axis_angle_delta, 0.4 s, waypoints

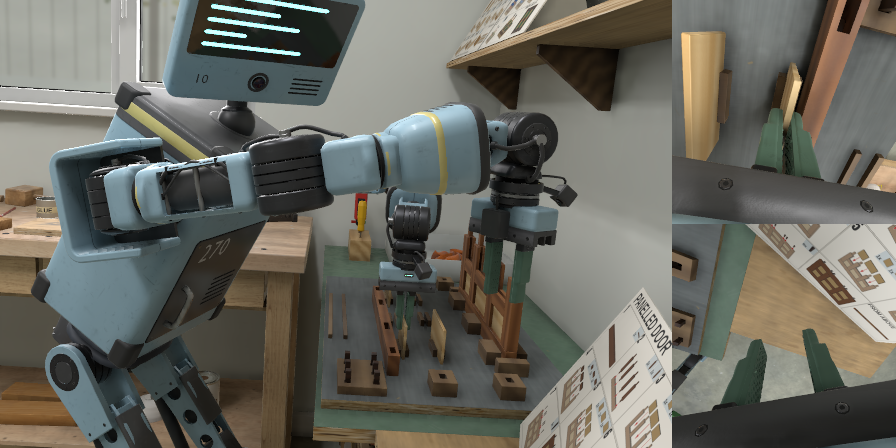R 646 -178 271, 0 0 -100, 82 -57 0, 35. L 436 150 80, 1 0 -100, -94 -34 0, 5. Base. Camera 700 -1040 504, -33 93 -18, 94 35 6

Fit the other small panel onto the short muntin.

right position: 0.0 0.0 0.0; rotation: -0.60 0.80 0.08 0.1
left position: 0.2 0.4 2.5; gripper: 0.0
base: 0.0 0.0 0.0
